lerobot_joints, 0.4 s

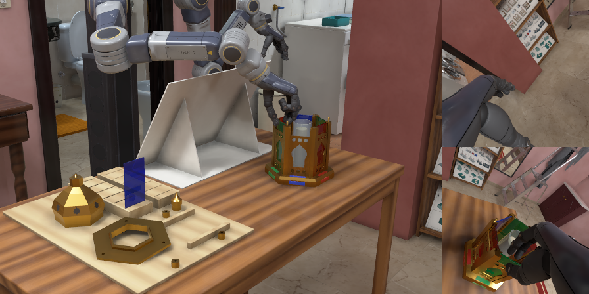R joints 42 73 -79 64 93 -55 -36, 636 -184 160, 7 8 -99, 66 74 11, 13, tips 15 33 125, 24 61 126, 6 61 125, -10 40 65, -22 40 58. L joints 79 20 -11 119 9 -102 -3, 244 549 171, 0 0 -100, -50 -86 0, 96, tips 15 12 123, 21 -106 124, 4 -106 125, -13 -107 122, -28 -104 102. Torso joints 608. Base. Camera 1216 -1415 553, -50 80 -33, 85 53 1
{"right_j1.pos": 41.8, "right_j2.pos": 73.2, "right_j3.pos": -79.0, "right_j4.pos": 63.8, "right_j5.pos": 93.4, "right_j6.pos": -54.8, "right_j7.pos": -35.7, "right_grip.pos": 14, "right_thumb_x.pos": 15.1, "right_thumb_y.pos": 32.9, "right_thumb_z.pos": 124.6, "right_index_x.pos": 23.9, "right_index_y.pos": 61.1, "right_index_z.pos": 125.6, "right_middle_x.pos": 6.1, "right_middle_y.pos": 61.1, "right_middle_z.pos": 125.4, "right_ring_x.pos": -9.8, "right_ring_y.pos": 40.3, "right_ring_z.pos": 65.3, "right_little_x.pos": -21.6, "right_little_y.pos": 39.7, "right_little_z.pos": 58.2, "left_j1.pos": 79.3, "left_j2.pos": 20.2, "left_j3.pos": -10.8, "left_j4.pos": 119.2, "left_j5.pos": 8.8, "left_j6.pos": -102.1, "left_j7.pos": -3.4, "left_grip.pos": 100, "left_thumb_x.pos": 15.1, "left_thumb_y.pos": 12.0, "left_thumb_z.pos": 123.1, "left_index_x.pos": 21.1, "left_index_y.pos": -105.7, "left_index_z.pos": 124.2, "left_middle_x.pos": 4.0, "left_middle_y.pos": -106.2, "left_middle_z.pos": 125.3, "left_ring_x.pos": -12.5, "left_ring_y.pos": -106.9, "left_ring_z.pos": 121.5, "left_little_x.pos": -28.1, "left_little_y.pos": -104.4, "left_little_z.pos": 102.2, "t1.pos": 607.7, "forward.pos": 0.0, "left.pos": 0.0, "turn_left.pos": 0.0}

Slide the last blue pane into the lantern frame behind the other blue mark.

{"right_j1.pos": 51.6, "right_j2.pos": 75.8, "right_j3.pos": -76.3, "right_j4.pos": 70.7, "right_j5.pos": 94.1, "right_j6.pos": -60.2, "right_j7.pos": -33.5, "right_grip.pos": 14, "right_thumb_x.pos": 14.4, "right_thumb_y.pos": 33.0, "right_thumb_z.pos": 124.9, "right_index_x.pos": 23.8, "right_index_y.pos": 61.6, "right_index_z.pos": 125.7, "right_middle_x.pos": 6.3, "right_middle_y.pos": 61.8, "right_middle_z.pos": 124.8, "right_ring_x.pos": -9.9, "right_ring_y.pos": 40.5, "right_ring_z.pos": 65.6, "right_little_x.pos": -21.2, "right_little_y.pos": 39.3, "right_little_z.pos": 59.4, "left_j1.pos": 79.3, "left_j2.pos": 20.1, "left_j3.pos": -10.8, "left_j4.pos": 119.3, "left_j5.pos": 8.8, "left_j6.pos": -102.0, "left_j7.pos": -3.5, "left_grip.pos": 100, "left_thumb_x.pos": 15.1, "left_thumb_y.pos": 12.0, "left_thumb_z.pos": 123.1, "left_index_x.pos": 21.1, "left_index_y.pos": -105.7, "left_index_z.pos": 124.2, "left_middle_x.pos": 4.0, "left_middle_y.pos": -106.2, "left_middle_z.pos": 125.3, "left_ring_x.pos": -12.5, "left_ring_y.pos": -106.9, "left_ring_z.pos": 121.5, "left_little_x.pos": -28.1, "left_little_y.pos": -104.4, "left_little_z.pos": 102.2, "t1.pos": 607.9, "forward.pos": 0.1, "left.pos": 0.0, "turn_left.pos": 0.0}
